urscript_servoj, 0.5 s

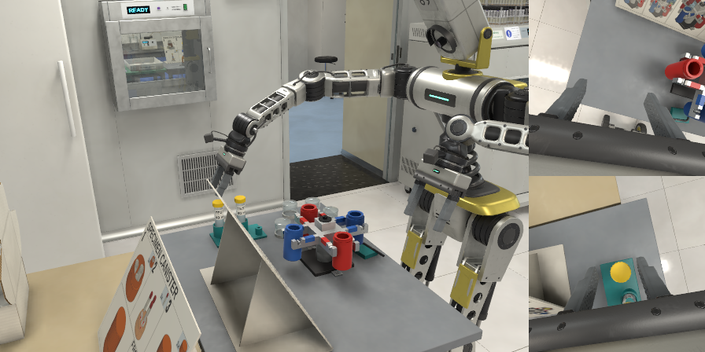R joints 90 31 -110 55 -94 48 32, 680 -269 165, 49 -1 -87, -2 -100 0, 54. L joints 83 78 -84 142 -114 81 69, 363 262 232, 42 2 -91, 6 -100 1, 80. Torso joints 473. Base. Camera 1055 1025 722, -35 -86 -36, -92 39 -3
servoj([1.5787, 0.5355, -1.9146, 0.9676, -1.6376, 0.8462, 0.5616]) # right
rq_move(131) # right
servoj([1.4524, 1.3562, -1.4668, 2.4775, -1.9974, 1.4159, 1.2081]) # left
rq_move(69) # left
set_torso([0.473])
set_base([0.000, 0.000, 0.0000])

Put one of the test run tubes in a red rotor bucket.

servoj([1.5418, 0.5274, -1.9139, 0.9439, -1.6414, 0.8134, 0.5462]) # right
